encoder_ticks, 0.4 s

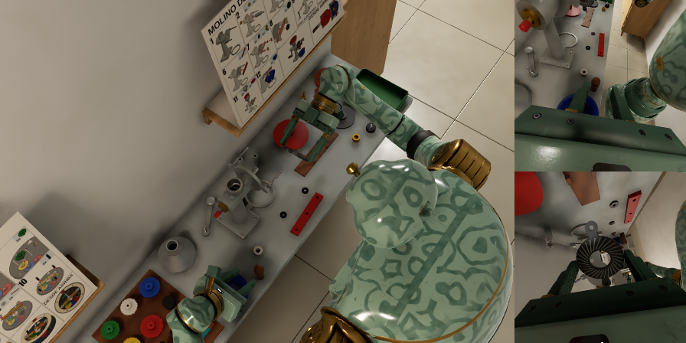R joints 32 29 -3 99 -128 121 81, 476 -189 915, -1 88 -48, -100 2 6, 83. L joints 41 76 -43 129 -81 63 -75, 366 182 934, -1 -79 -61, -100 1 0, 39. Torso joints 268. Base. Camera -12 465 2315, 34 -34 -88, -79 -61 -7
2411,2377,2019,3178,592,3421,2967,83,2516,2914,1562,3515,1121,2765,1199,39,268,0,0,2048

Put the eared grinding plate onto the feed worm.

2411,2320,2068,3150,570,3460,3114,73,2515,2915,1562,3515,1122,2764,1199,39,268,0,0,2048
